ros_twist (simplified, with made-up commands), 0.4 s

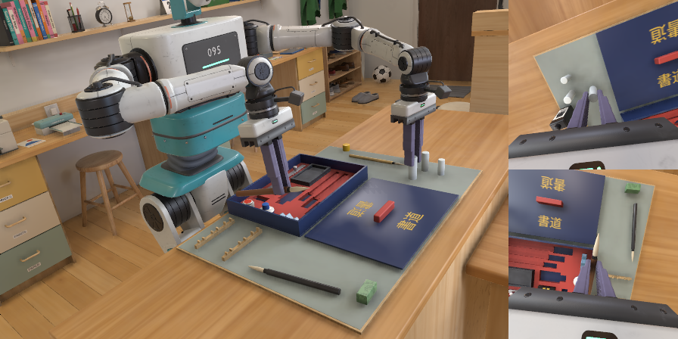R 451 -149 128, 14 -1 -99, 1 -100 1, 14. L 592 231 64, 0 0 -100, -19 -98 0, 21. Base. Camera 1000 -792 554, -64 66 -41, 75 65 -14

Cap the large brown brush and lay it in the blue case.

right_twist: {linear: {x: 0.055, y: 0.117, z: 0.067}, angular: {x: 0.00, y: -0.69, z: -0.01}}
right_gripper: {position: 0.000}
left_twist: {linear: {x: -0.001, y: 0.000, z: 0.028}, angular: {x: 0.00, y: 0.00, z: 0.00}}
left_gripper: {position: 0.000}
cmd_vel: {linear: {x: 0.000, y: 0.000}, angular: {z: 0.000}}
